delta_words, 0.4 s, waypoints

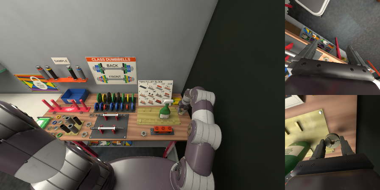R 357 716 515, 0 100 0, 100 0 -4, 48. L -402 632 141, 1 100 0, -91 0 -42, 94. Base. Camera 1535, 0 70 71, 100 0 0

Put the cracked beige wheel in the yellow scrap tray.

R right 5 away 15 tipaway 0 close 10 L right 0 B500500500
